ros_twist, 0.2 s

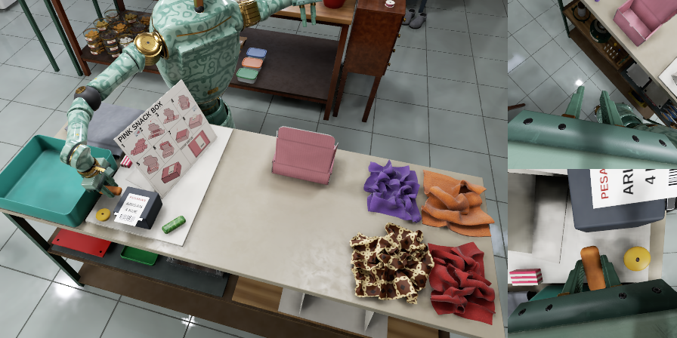R 495 -611 864, 11 22 -97, 75 -66 -6, 31. L 372 370 1124, 46 -12 -88, -26 -97 0, 30. Base. Camera 1397 -617 1927, -51 35 -78, 57 82 0

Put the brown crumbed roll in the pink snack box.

right_twist: {linear: {x: 0.039, y: -0.009, z: 0.172}, angular: {x: 0.03, y: -0.02, z: -0.08}}
right_gripper: {position: 0.030}
left_twist: {linear: {x: 0.000, y: 0.000, z: 0.000}, angular: {x: 0.00, y: 0.00, z: 0.00}}
left_gripper: {position: 0.030}
cmd_vel: {linear: {x: 0.000, y: 0.000}, angular: {z: 0.00}}
